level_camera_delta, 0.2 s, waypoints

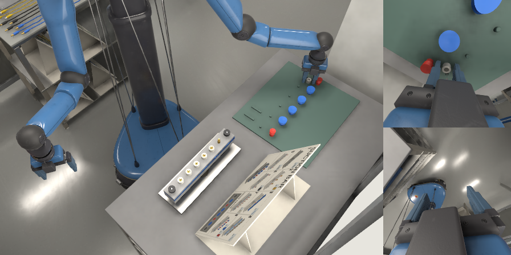R -500 1063 516, 0 100 0, -96 0 -27, 94. L 469 1183 998, 0 100 0, -98 0 21, 33. Base. Camera 1207, -3 84 54, 100 4 0

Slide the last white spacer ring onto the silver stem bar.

R500500500 L500500500499500501483 B500500500
